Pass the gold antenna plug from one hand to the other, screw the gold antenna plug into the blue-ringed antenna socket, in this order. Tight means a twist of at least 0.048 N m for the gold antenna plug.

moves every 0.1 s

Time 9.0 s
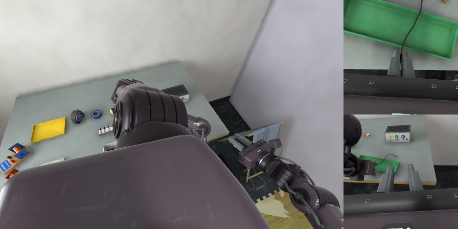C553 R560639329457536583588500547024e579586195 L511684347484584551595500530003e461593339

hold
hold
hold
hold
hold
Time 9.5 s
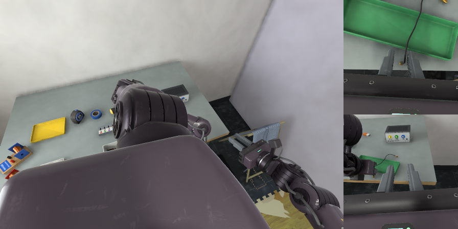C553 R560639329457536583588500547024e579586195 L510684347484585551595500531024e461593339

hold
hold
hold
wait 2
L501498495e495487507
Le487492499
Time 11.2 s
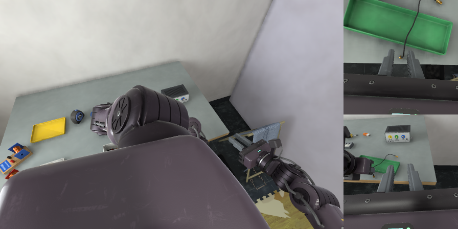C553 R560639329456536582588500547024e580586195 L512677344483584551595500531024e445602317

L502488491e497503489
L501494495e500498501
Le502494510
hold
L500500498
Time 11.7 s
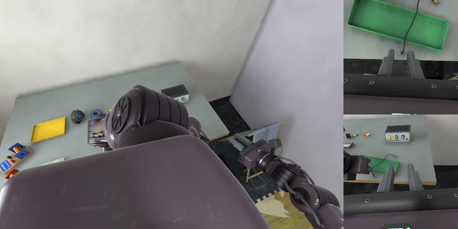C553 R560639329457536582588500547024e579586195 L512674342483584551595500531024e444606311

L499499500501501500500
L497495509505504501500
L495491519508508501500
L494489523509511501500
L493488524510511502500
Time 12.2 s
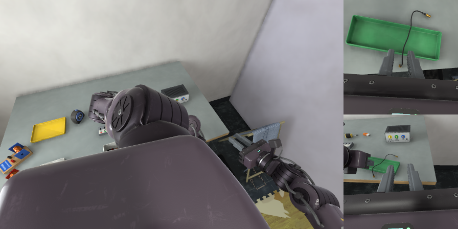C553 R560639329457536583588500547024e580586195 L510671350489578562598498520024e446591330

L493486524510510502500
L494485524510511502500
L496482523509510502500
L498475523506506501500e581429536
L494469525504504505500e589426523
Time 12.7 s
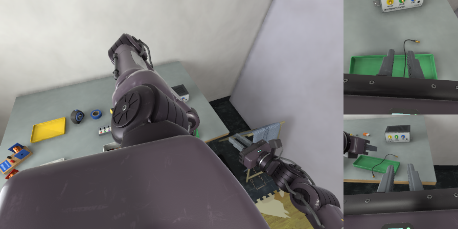C553 R560639329457536583588500547024e580586195 L508663363501567574600498500024e469562353

L493459533502496506500e588410509
L503460525495486501500e578403490
L508457519489480498500e550402473
R498499496 L510452516485478497500e511413464
R489493494501501500500 L513452511481478495500e481436466
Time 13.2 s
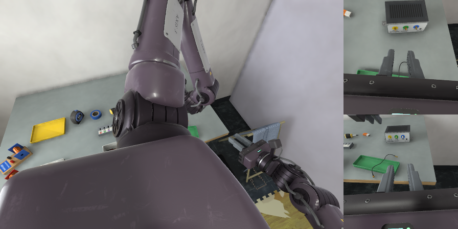C553 R559639329456536583588500547024e579586194 L508640380485576563597500524024e496515346

R478485494502503501500 L516456504479479493500e465463476
R470478494503504501500 L522458499477481490500e457487489
R466475493503504501500 L528460494476484488500e462499496
R463473495504504501500 L533461490476487485500
R463474496504504502500 L537462485477489483500
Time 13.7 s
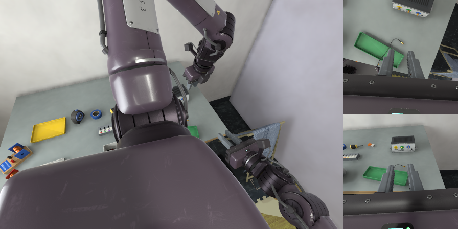C553 R544627327462531587591499540024e580589187 L521616381487597521584499554024e477501335

R462475499504504502500 L540462481477490482500
R460477503504504501500 L541464479477491481500
R459480509504504501500 L536470481480492483500
R460483514504504502500 L529476484484493487500
R466489515503503502500 L517486489490496492500
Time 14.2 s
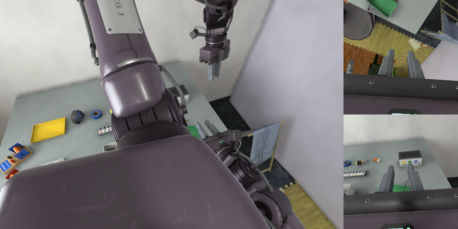C553 R522614332468523592594500533024e576594192 L540598372517597484573498568024e466507337

R475495514502503501500 L507495493
R486498509502502500500
hold
hold
hold
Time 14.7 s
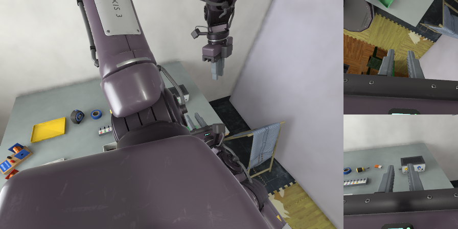C553 R515612336470521593595500530024e572596198 L542597371520596481572499569024e466508337

hold
hold
hold
R501502497 L499501497
R501502497
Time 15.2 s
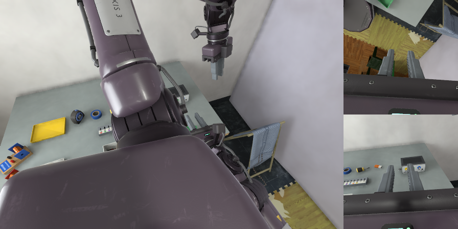C553 R516613336470521593595500530024e572596198 L542597371520596481572499569024e465508337

hold
hold
hold
R500503498 L500502496
R500507498e489506520 L500505496e512508507
R499511498e489512520 L500510497e512513506
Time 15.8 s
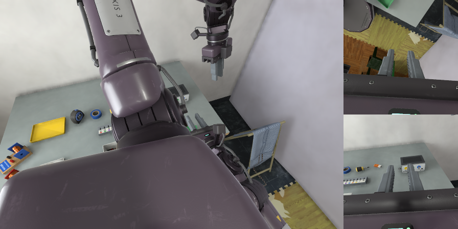C553 R516613336470521593595500530024e572596198 L542598371520596481573499569024e466507337

R500515497e491515520 L500514497e511519507
R499518498e491517520 L500517497e511523508
R500522498e491519520 L500521497e511525508
R499526498e490521520 L500525497e511527509
R499527498e490521519 L500526497e510528510
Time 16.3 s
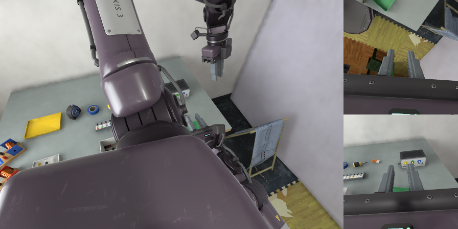C553 R516614337470521593595500530024e571596198 L542599372520596481572499569024e466506337

R499523498e491519519 L500522497e510526509
R500520497e491518519 L500519497e510524507
R500520497e491518519 L500519496e510524507
R499521497e491519519 L500521496e510525508
R499521498e491519519 L500520497e510525508
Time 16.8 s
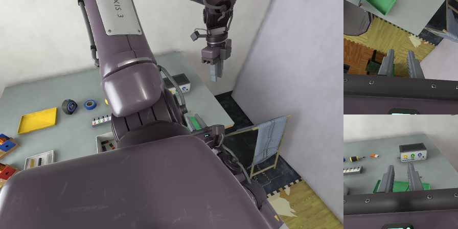C553 R516615337470521593595500530024e571596198 L542599372520596481572499569024e466507338

R499521498e491518519 L500520498e510525508
R500520498e492518519 L500519497e510524508
R500520498e492518519 L500519497e510524507
R500521498e492519519 L500520497e510525507
R499521498e492519518 L500520497e509525507
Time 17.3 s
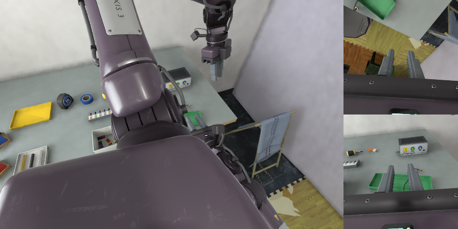C553 R516615337470521593595500530024e571596199 L542599372520596481572499569024e466507338

R499521498e491519518 L500520497e509525508
R499520498e492518518 L500519497e509524508
R500519498e492518518 L500519497e509524507
R500520498e492519517 L500519497e509524507
R500521498e492519517 L500520497e509525507
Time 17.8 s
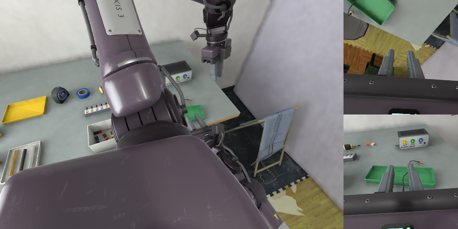C553 R516615337470521593595500530024e571596199 L542599372520596481572499569024e466507338

R500521498e492519517 L500520497e509525507
R499520498e492518517 L500519497e509525507
R499521498e492518517 L500519497e509525507
R499521498e493519517 L500520497e509525507
R500521498e492520516 L500521498e509525507
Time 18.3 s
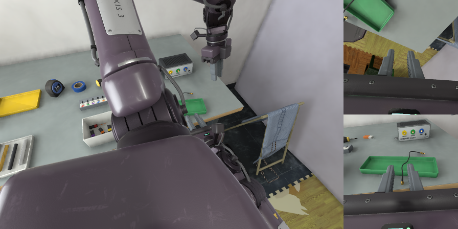C553 R515614337470521593595500530024e571596200 L542599372520596481572499569024e466507339

R500521498e492519516 L500520498e509525507
R500520498e493518516 L500519497e508525507
R499517498e494518516 L500516497e508524506
R499513498e494515516 L500512497e508520505
R500508498e493509516 L500507498e509514506
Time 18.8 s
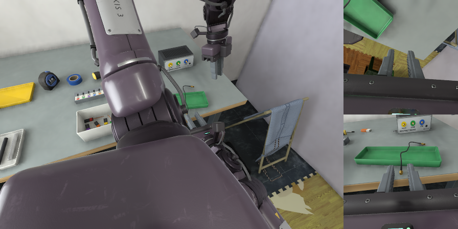C553 R515613338470521593595500530024e571596200 L542597373520596481572499569024e466507338

R500504498 L500503498
hold
hold
hold
hold
R498502503
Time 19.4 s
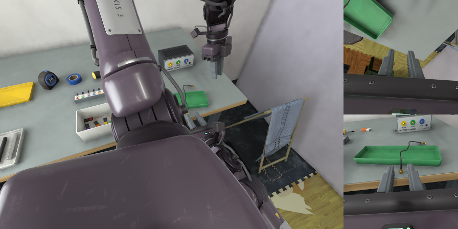C553 R516613338470521593595500530024e571597200 L542597373520596481572499569024e466507338

R496504509
R494505513
R494504514
R495504511
R496503508
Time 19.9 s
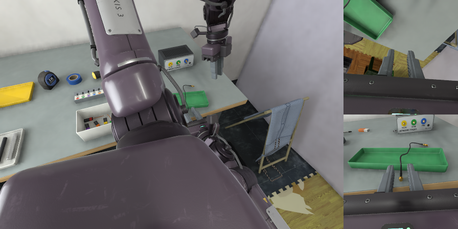C553 R513615345470521593595500531024e567597207 L542597373520596481572499569024e466507338

L500500497
hold
R500501498
hold
R499501499500500500496
hold
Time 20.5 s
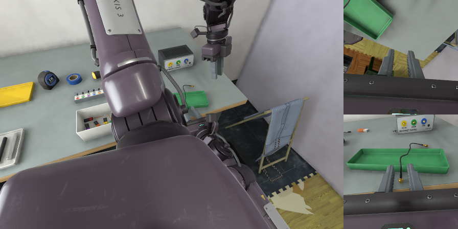C553 R513615346470521593595500530024e566597208 L542597373520596481572499569024e466507338

hold
R500501498500500500496
R500501498500500500496
R500501498500500500496
R499501498500500500496
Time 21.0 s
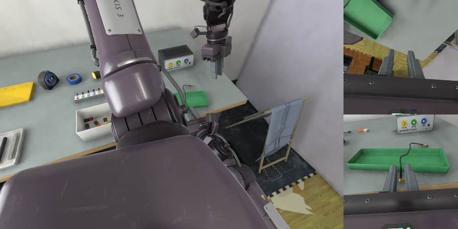C553 R513615346470521593595500530012e566597208 L542597373520596481572499569024e466507338

R499501498500500500496
R499500498500500500497
R500500498500500500497
hold
R500501498500500500497
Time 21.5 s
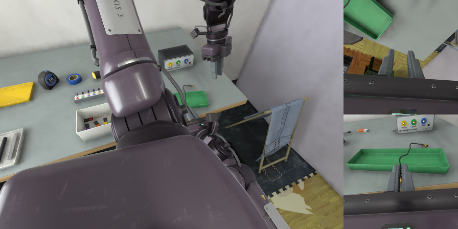C553 R513615346470521593595501530003e566597208 L542597373520596481572499569024e466507338

hold
hold
R499501498
hold
R499501498500500499505
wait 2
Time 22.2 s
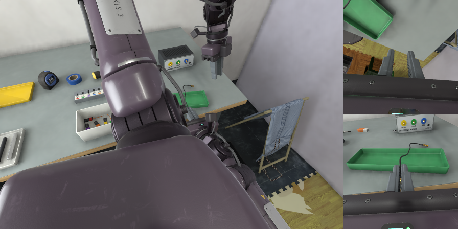C553 R513615346471521593595500530002e566597208 L542597373520596481572499569024e466507338

hold
hold
hold
R501493498500502508500 L498499493500496501500
R504486499499505515500 L497497489500492501500
R510482500498507520500 L496495486500490501500
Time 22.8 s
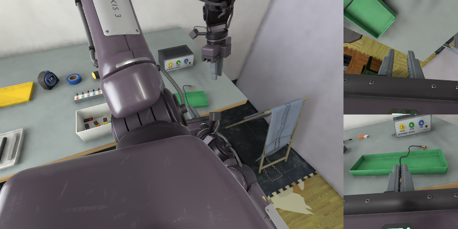C553 R513612346471519594596511527003e565598207 L541597371520596482568499573024e464508337

R516482502497508523500 L495495484500488502500
R520486503497508524500 L495495484500487502500
R523489503498508524500 L496496483499487502500
R524492503498509524500 L496497483499488502500
R525495503497509524500 L496497483499488502500
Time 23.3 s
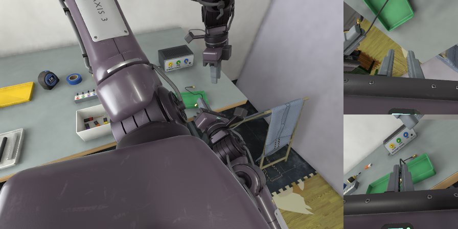C553 R525604349479512597583554511003e560605204 L538595363520597487549502587024e457509335

R525496503497508524500 L496497483500487502500
R525497504498508524500 L496498483500487502500
R525499504498509523500e488499517 L497501483499488502500
R525500503497509523500e497493517 L497503484499488502500
R522500502498507520500e500491517 L498507485500488502500
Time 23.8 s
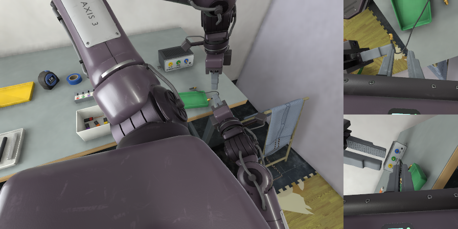C553 R539603352490510599551586496003e557608204 L536594355519598491526504597024e452511333

R517500501498505515500 L500509487500488502500
R509500500499503508500 L501510491499489501500
L501509494499492501500
L501505497500496501500
L501501497
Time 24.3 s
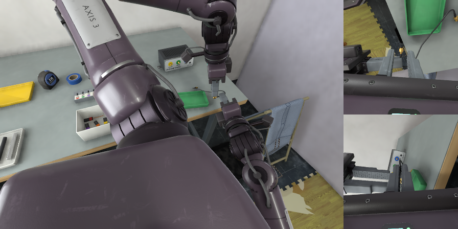C553 R544602353494511599538592492003e557608205 L536599352518598494509504600024e453513335

hold
hold
hold
hold
R500500498
